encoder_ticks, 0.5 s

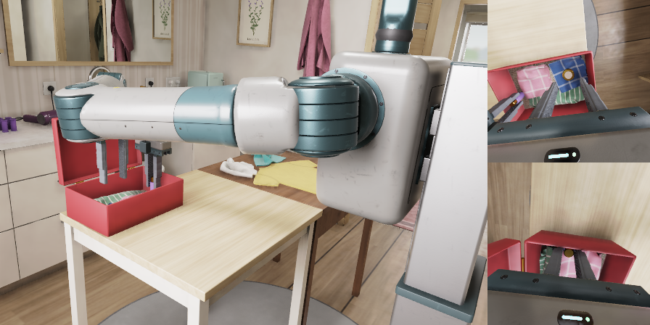R joints 78 0 -83 31 -103 84 119, 796 -61 51, 0 0 -100, -100 -3 0, 25. L joints 83 21 -82 70 82 -92 47, 735 140 145, 0 0 -100, 1 100 0, 54. Torso joints 720. Base. Camera -161 769 534, 55 -78 -30, -80 -59 7
2937,2048,1109,2401,881,3001,3403,25,2994,2290,1111,2840,2978,996,2585,54,720,0,0,2048

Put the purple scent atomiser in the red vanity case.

2932,2043,1108,2390,880,2993,3397,20,2994,2289,1111,2838,2978,996,2584,54,720,0,0,2048
